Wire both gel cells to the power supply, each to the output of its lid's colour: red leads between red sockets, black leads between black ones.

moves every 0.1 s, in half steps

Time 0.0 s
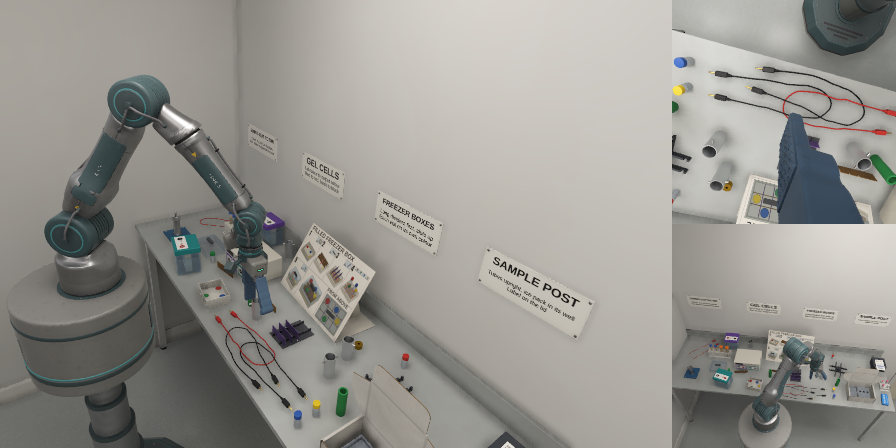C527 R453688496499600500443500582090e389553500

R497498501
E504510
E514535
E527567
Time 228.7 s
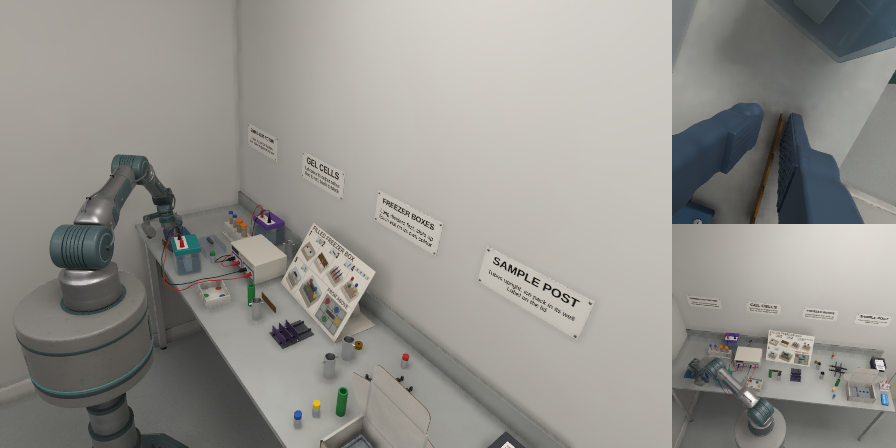C527 R334762673514598487431500428019e329638607

R501506499
hold
hold
R499498496500500500481
hold
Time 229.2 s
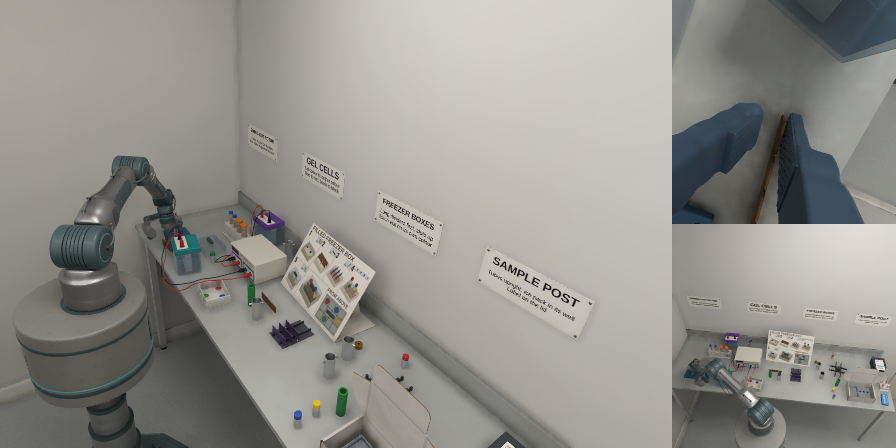C527 R334763673514598487431500428019e329639607

hold
hold
hold
hold
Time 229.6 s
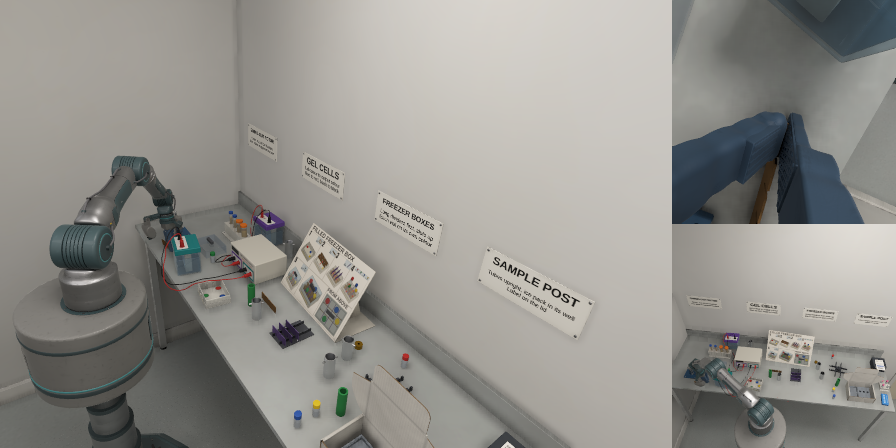C527 R334763673514598487431500428001e329639607

R500496497
R500492497
R500484497
R500472497
R499460496
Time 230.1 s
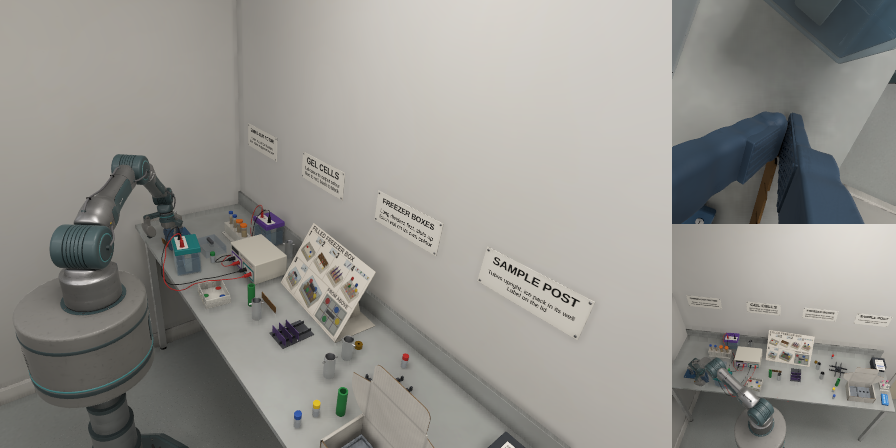C527 R334760673514598487431500428001e329637606

R499446496
R499442496
R500458497
hold
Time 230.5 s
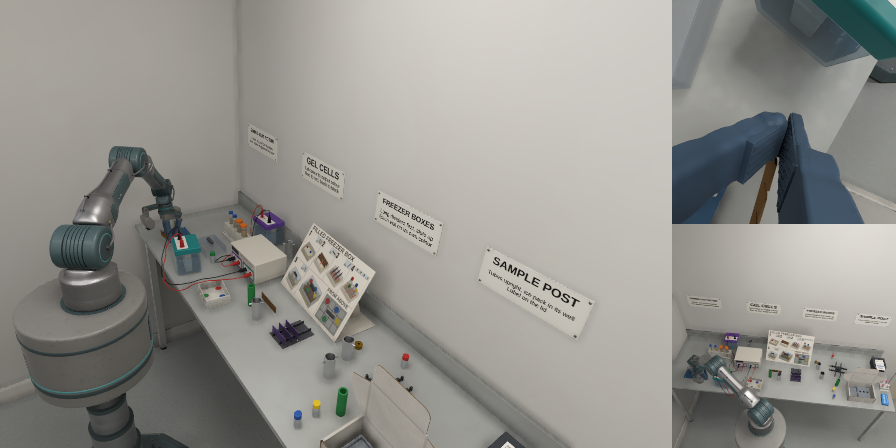C527 R334750673514598487431500428001e329629604

hold
hold
R503486497
R507472499503500500500
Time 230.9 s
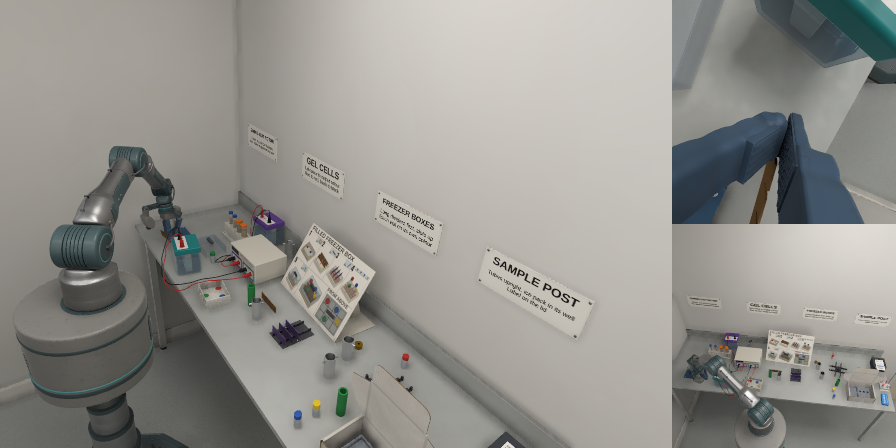C527 R334750673514598487431500428001e329629604

R516452502506498503500
R523434503506498503500
R532418502507500504500
R540412498507500504500
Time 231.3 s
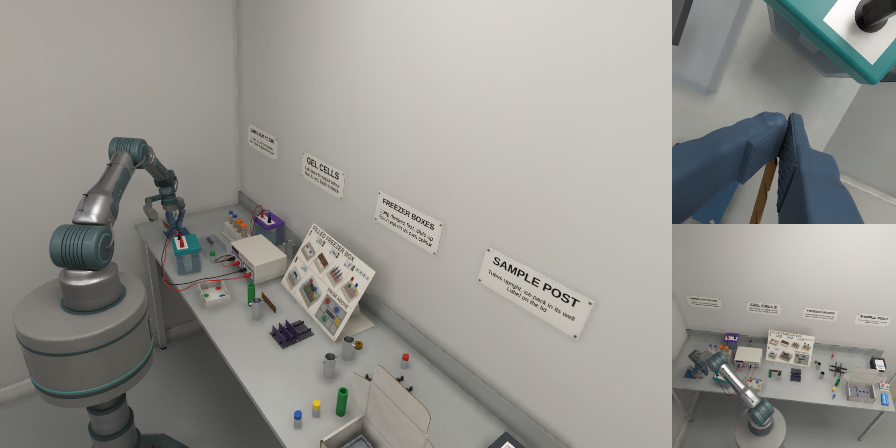C527 R338739674512599491431501427001e332619601

R553420486506500503500
R564438475
R579458461499502501500
R588472450496504501500
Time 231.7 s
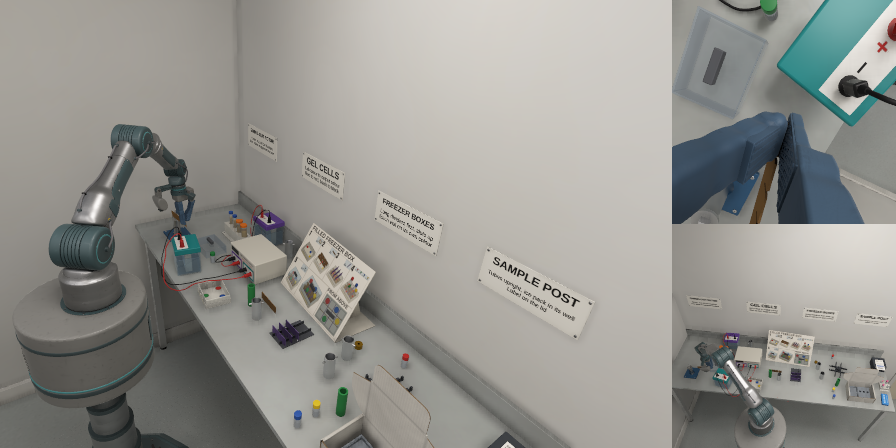C527 R350725671510599494431503427001e340606594

R593480444496506501500
R594484442497506500500
R591494438496506499500
R586504436494506500500
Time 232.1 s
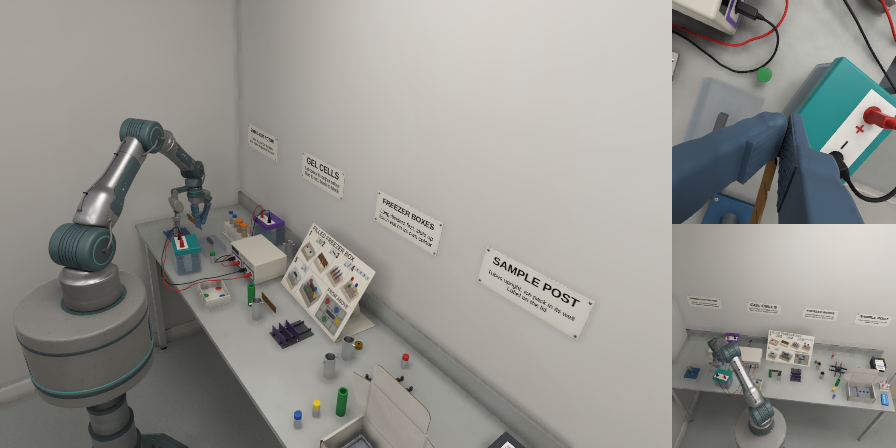C527 R373721658508599491428500431001e351600588

R578520434493506502500
R570532432493504502500
R561548429493504502500
R557558427492504503500
